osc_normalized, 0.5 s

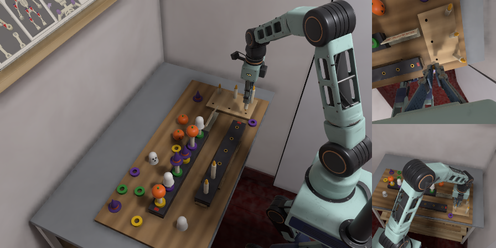R 422 -243 131, 1 0 -100, 13 -99 0, 9. Base. Camera 90 715 1035, 38 -57 -73, -84 -54 -1

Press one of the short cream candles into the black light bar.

[-0.079, 0.667, 0.135, 0.001, -0.003, 0.000, 1.00, 0.000, 0.000, 0.000]
